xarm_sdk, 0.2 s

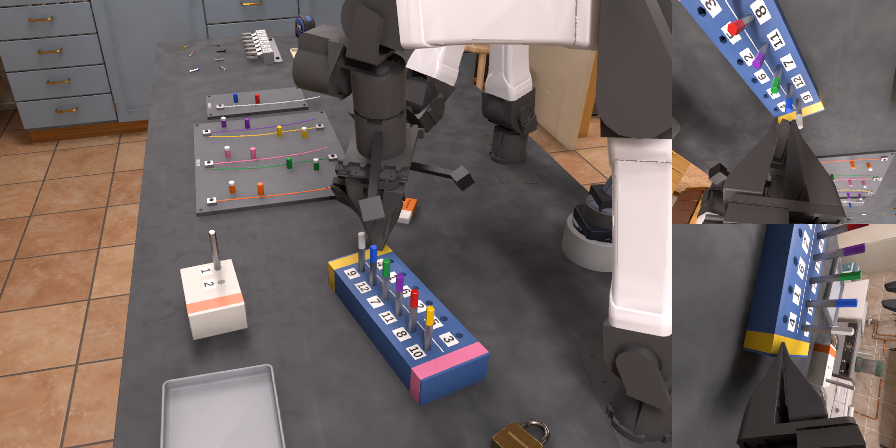R 321 31 48, 36 77 -53, 23 48 85, 0. L 333 118 134, -7 -20 -98, 96 -27 -1, 15. Camera 378 737 555, 1 -83 -56, -100 1 -2
right.set_servo_cartesian([321.1, 30.8, 47.9, 122.1, -0.1, 154.5])
right.set_gripper_position(0)
left.set_servo_cartesian([332.8, 118.1, 134.1, -179.2, 12.2, 74.7])
left.set_gripper_position(167)

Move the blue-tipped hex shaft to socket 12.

right.set_servo_cartesian([321.0, 30.6, 47.8, 122.1, -0.1, 154.5])
left.set_servo_cartesian([333.4, 135.2, 151.7, -180.1, 18.7, 77.9])
left.set_gripper_position(632)
